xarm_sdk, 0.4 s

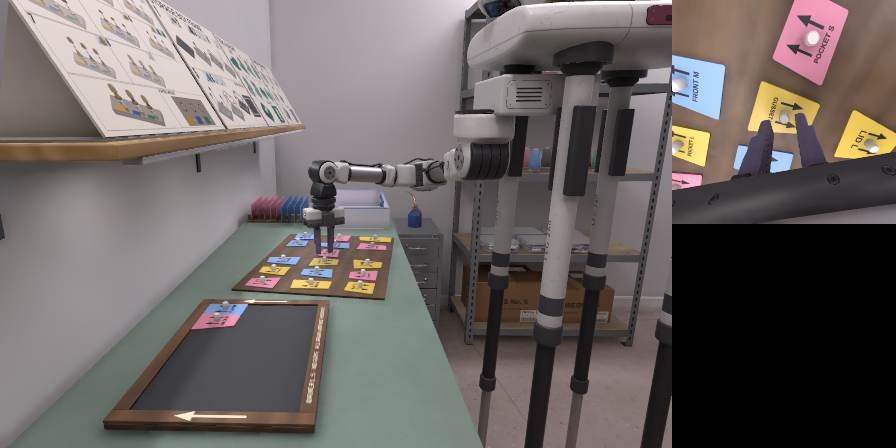R 622 -163 49, 0 0 -100, -92 -40 0, 26. Base. Camera 553 1024 410, 3 -97 -23, -100 -3 -1
arm.set_servo_cartesian([622.1, -163.4, 49.2, 179.9, 0.1, -66.2])
arm.set_gripper_position(197)
base.move(0.0, 0.0, 0.0)

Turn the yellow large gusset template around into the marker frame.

arm.set_servo_cartesian([621.7, -163.7, 43.2, 179.9, 0.0, -66.4])
base.move(-0.1, -0.2, 0.0)
